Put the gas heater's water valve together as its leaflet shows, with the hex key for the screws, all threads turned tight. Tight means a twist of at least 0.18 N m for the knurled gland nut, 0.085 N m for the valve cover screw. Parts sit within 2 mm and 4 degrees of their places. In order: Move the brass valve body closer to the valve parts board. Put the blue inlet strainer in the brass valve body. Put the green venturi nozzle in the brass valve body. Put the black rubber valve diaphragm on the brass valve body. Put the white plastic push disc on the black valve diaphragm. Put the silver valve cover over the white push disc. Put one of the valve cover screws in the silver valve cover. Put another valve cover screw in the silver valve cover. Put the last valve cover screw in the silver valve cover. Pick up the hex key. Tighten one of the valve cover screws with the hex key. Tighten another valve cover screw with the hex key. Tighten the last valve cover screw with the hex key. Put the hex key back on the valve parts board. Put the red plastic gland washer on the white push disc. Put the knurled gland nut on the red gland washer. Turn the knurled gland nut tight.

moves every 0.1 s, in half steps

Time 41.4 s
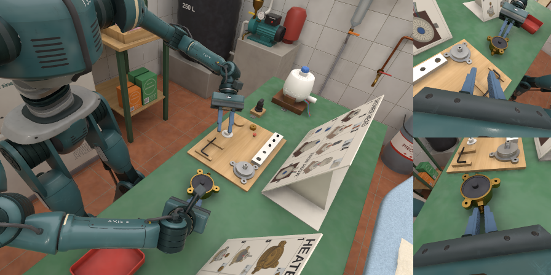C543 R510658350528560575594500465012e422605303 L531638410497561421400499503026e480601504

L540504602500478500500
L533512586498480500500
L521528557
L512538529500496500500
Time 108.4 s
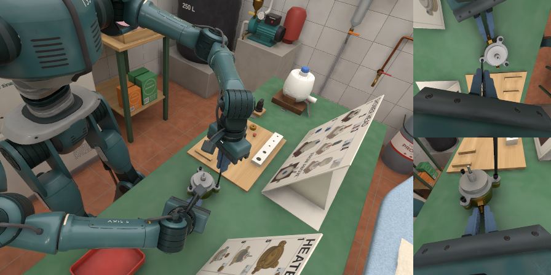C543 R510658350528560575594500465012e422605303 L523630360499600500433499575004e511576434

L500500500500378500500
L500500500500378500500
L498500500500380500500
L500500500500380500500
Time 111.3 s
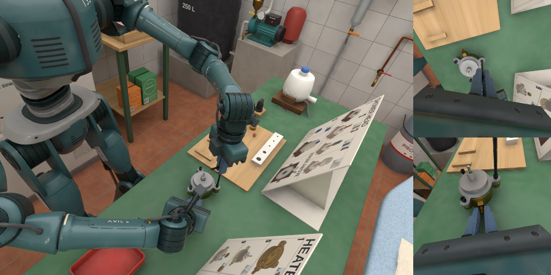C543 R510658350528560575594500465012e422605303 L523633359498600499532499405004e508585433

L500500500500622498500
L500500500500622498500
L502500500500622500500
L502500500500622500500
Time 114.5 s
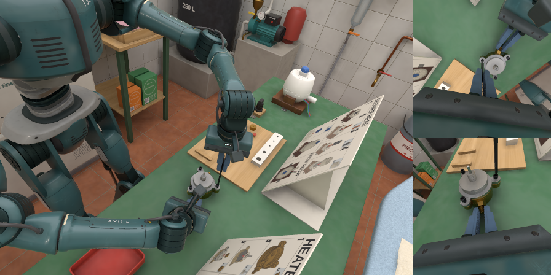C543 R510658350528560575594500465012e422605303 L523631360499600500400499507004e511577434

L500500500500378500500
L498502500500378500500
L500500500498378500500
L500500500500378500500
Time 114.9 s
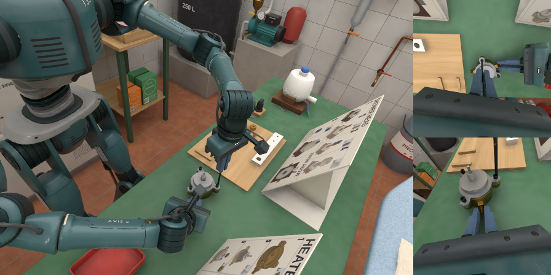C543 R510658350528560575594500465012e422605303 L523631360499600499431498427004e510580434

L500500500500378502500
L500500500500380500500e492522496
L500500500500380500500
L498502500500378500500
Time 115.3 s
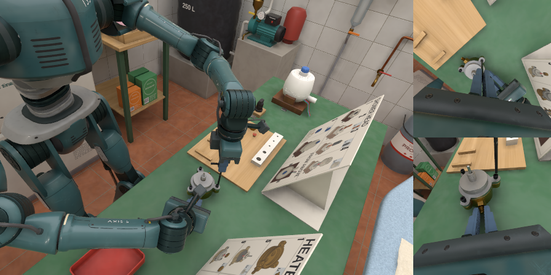C543 R510658350528560575594500465012e422605303 L523631360498600499512499401004e509584433

L500500498500378500500
L500500498500378500500
L500502500500378500500
L500504502500386500500
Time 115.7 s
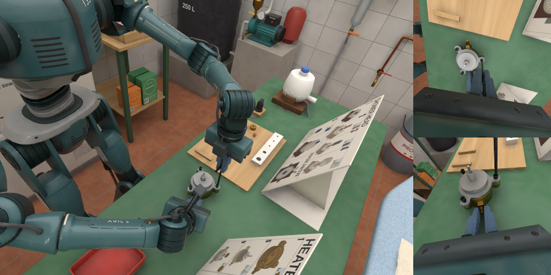C543 R510658350528560575594500465012e422605303 L523631359499600499585500447004e507588432

L500506500500428500500
L500508500
L500508500500496500500
L500506500
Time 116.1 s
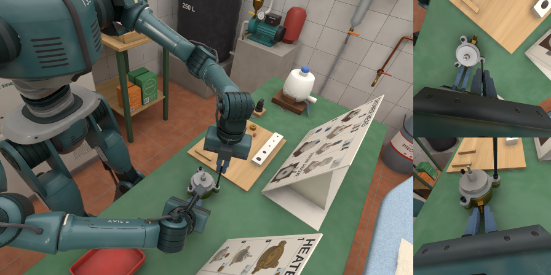C543 R510658350528560575594500465012e422605303 L523632359499600499597500476004e506589432

hold
hold
hold
L500502500500548500500
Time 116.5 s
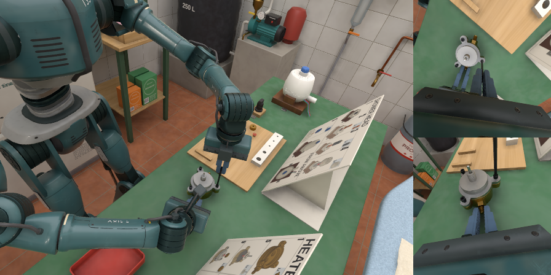C543 R510658350528560575594500465012e422605303 L523633359499600499596500474004e506590432

L500502500500598500500
L500500500500620500500
L500500500500622500500
L500500500500622500500
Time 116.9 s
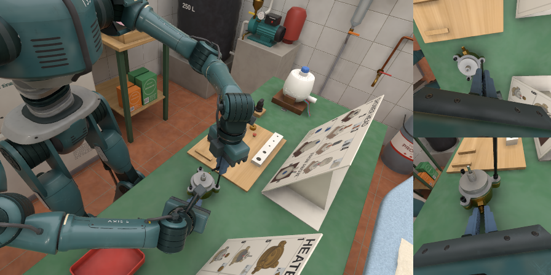C543 R510658350528560575594500465012e422605303 L523633359498600499543500410004e508586433

L502500500500622498500
L502500500500622498500
L502500500500622498500
L502500500500622498500
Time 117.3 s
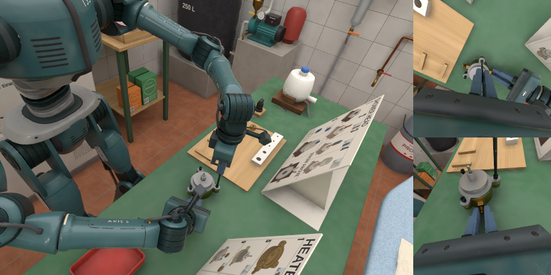C543 R510658350528560575594500465012e422605303 L523633360498600500457499410004e509582433

L502500500500622498500e504490500
L502500500500622498500
L502500500500622500500
L502500500500624500500
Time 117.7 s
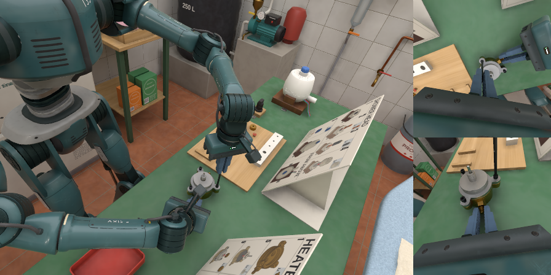C543 R510658350528560575594500465012e422606303 L523633360498600500403498477004e510579433

L502500500500622500500
L502500500498622498500
L502500500500622498500
L502500500500622498500
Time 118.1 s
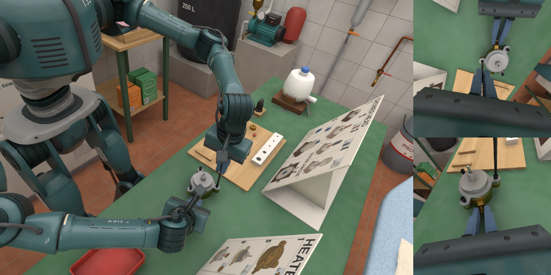C543 R510658350528560575594500465012e422606303 L523633360499600500421499561004e511576434

L502500500500622498500
L502500502500622500500
L502500500502624498500
L502500500502622498500
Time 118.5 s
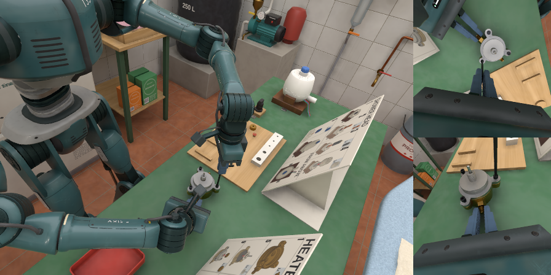C543 R510658350528560575594500465012e422606303 L523633360499600500498500600004e512574434

L502500500500622498500
L502500500500622498500
L502498500500614498500
L500492500502570498500
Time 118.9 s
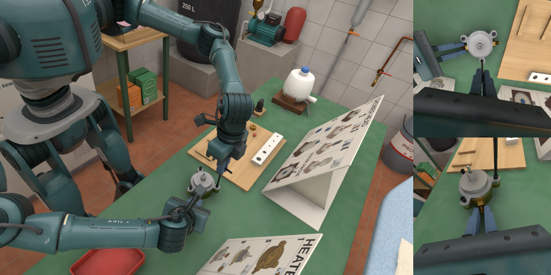C543 R510658350528560575594500465012e422606303 L523633360499600499572502569004e512572434

L500484500500514498500
L500486500500450500500e500502498
L500496500500404502500e498510496
L500502500500384502500
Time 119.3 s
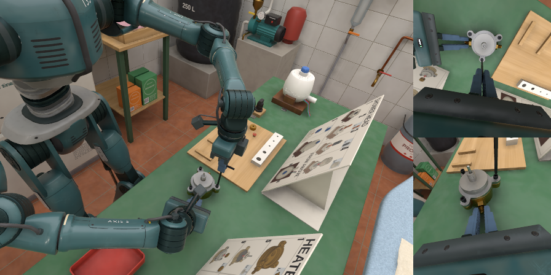C543 R510658350528560575594500465012e422606303 L523631360499600499537501593004e512572434

L498500500500380500500
L498500500500378500500
L500500500500378500500
L500500500498380500500
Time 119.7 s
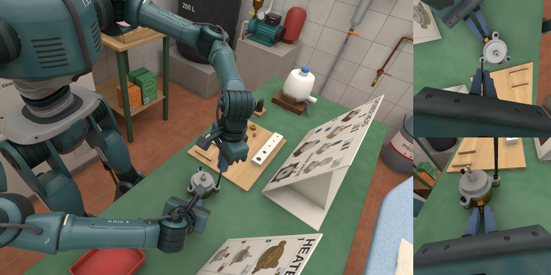C543 R510658350528560575594500465012e422606303 L523631360499600500451500587004e512574434

L498500500498380500500
L498500502500378500500
L500500500500378500500e496516498
L500500498500378500500
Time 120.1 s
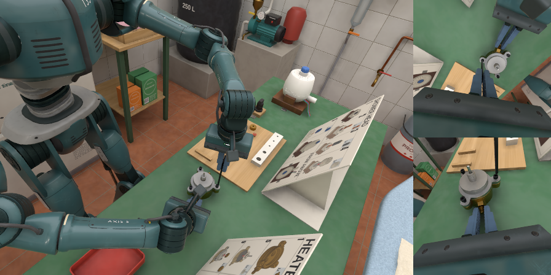C543 R510658350528560575594500465012e422606303 L523631360499600500402499518004e511576434

L500502500500378500500
L500500500500378500500
L500500500498380500500
L500500500500380500500
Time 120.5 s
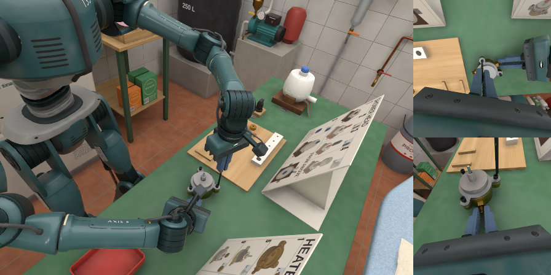C543 R510658350528560575594500465012e422606303 L523631360499600499423498436004e511579434

L500500500500378500500
L500500500500378500500
L500500500500378500500
L498500500500378500500
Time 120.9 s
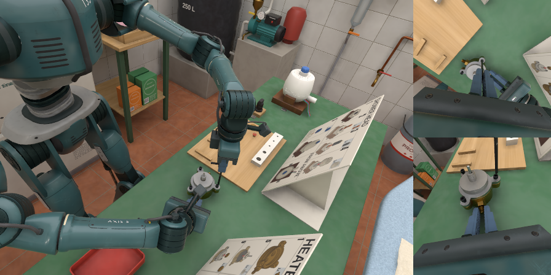C543 R510658350528560575594500465012e422606303 L523631360499600499502499400004e510582434

L500500498500378500500e490522497
L500500500500380500500
L500500500500380500500
L498502500500378500500
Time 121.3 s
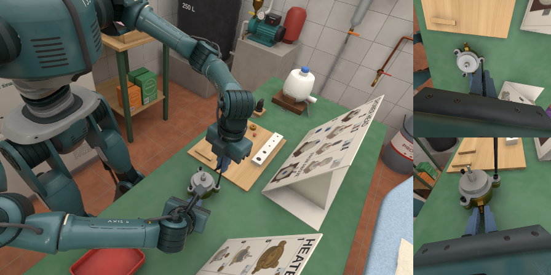C543 R510658350528560575594500465012e422605303 L523631360499600499578500438004e508586433

L500504500500386500500
L500508500500428500500
L500508500500472500500
L500508500
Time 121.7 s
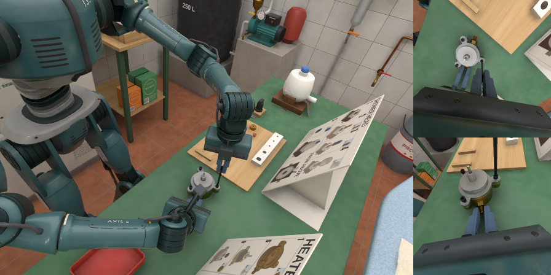C543 R510658350528560575594500465012e422605303 L523632360499600499597501477004e507588432

L500508500
hold
hold
L500502500498502500500
L500498500
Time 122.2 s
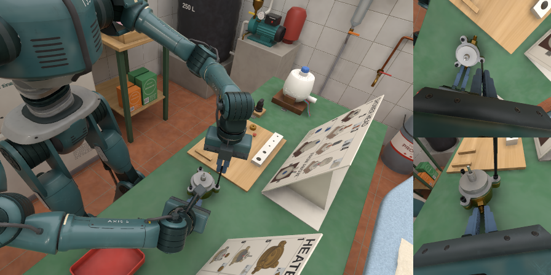C543 R510658350528560575594500465012e422605303 L523632360499600498597500477004e507588432

L500500500
L500504500
L500506500
L500506500
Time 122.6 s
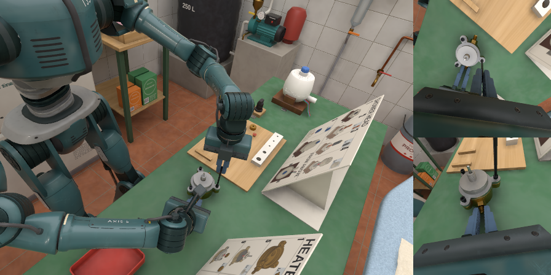C543 R510658350528560575594500465012e422605303 L523633359499600498597501476004e507589433

hold
hold
L500500500500548500500
L500500500500598500500
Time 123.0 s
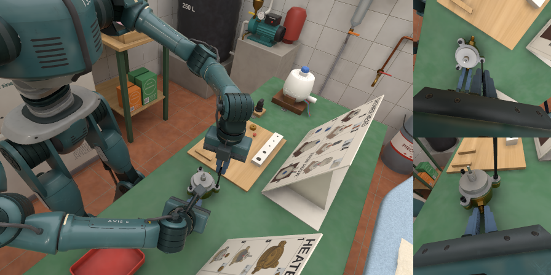C543 R510658350528560575594500465012e422605303 L523633359499600498589500455004e507588433

L500500502500620500500
L500500502500622498500
L500500500500622498500
L500500500500622498500
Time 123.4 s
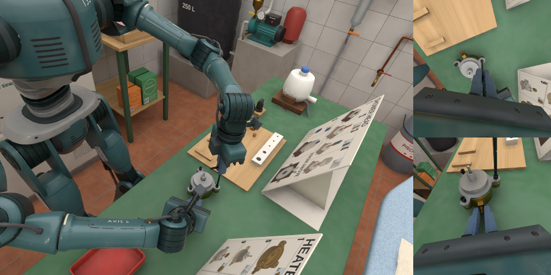C543 R510658350528560575594500465012e422605303 L523633360498600498521499402004e509584434

L502500500500622500500
L502500500500622498500
L502500500500622498500
L502500500500622498500
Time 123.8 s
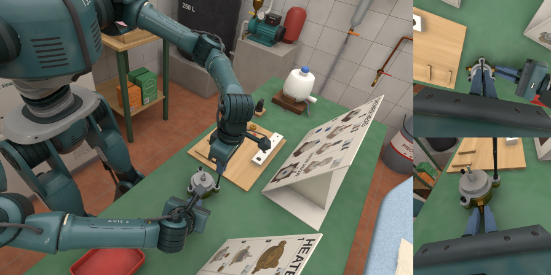C543 R510658350528560575594500465012e422605303 L523633360497600500438498422004e510581434

L502500500500622498500
L502500500500622498500e502494502
L502500500500624500500
L502500500500624500500
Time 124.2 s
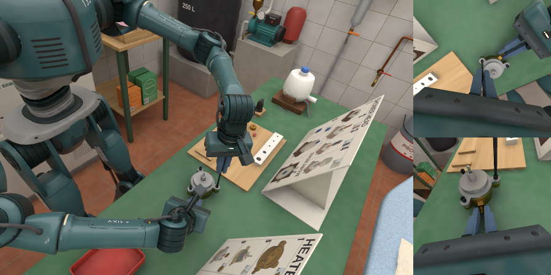C543 R510658350528560575594500465012e422606303 L523633360498600501400498500004e511578433

L502500500500622498500
L502500500500622498500
L502500500500622500500
L502500500500622500500
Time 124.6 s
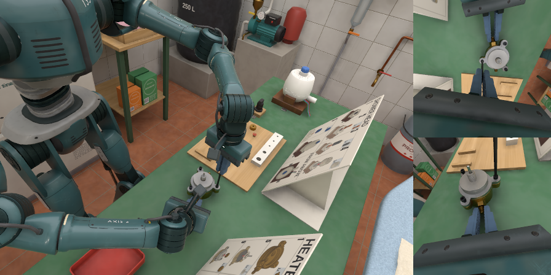C543 R510658350528560575594500465012e422606303 L523633360499600500437499577004e511576434

L502500500500622498500
L502500500500622498500
L502500500502622498500
L502500500502622498500
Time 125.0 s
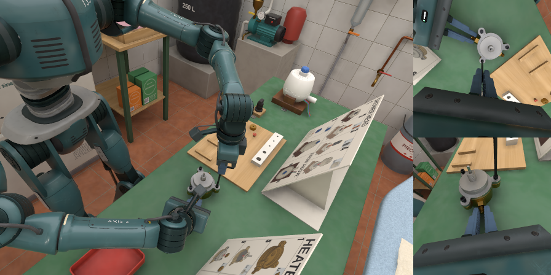C543 R510658350528560575594500465012e422606303 L523633360500600500520500598004e512573434

L502500500500622498500
L502498500500614498500
L502492500500570498500
L500484500500514498500
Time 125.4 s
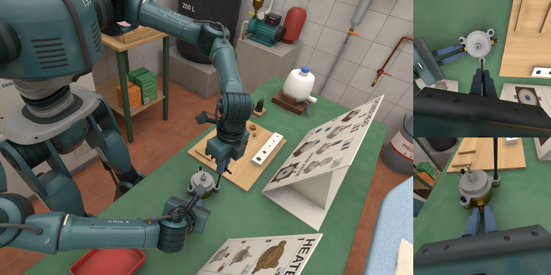C543 R510658350528560575594500465012e422606303 L523632360500600498574501567004e512572435

L500486500500450498500
L498496500500404500500
L500500500500382502500
L500500500500380502500
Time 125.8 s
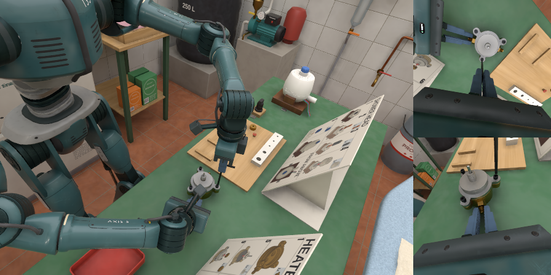C543 R510658350528560575594500465012e422606303 L523631360500600500515500599004e512572434

L498500502500380500500
L498502502498380500500e498514500
L498500500498378500500
L500500500500378500500
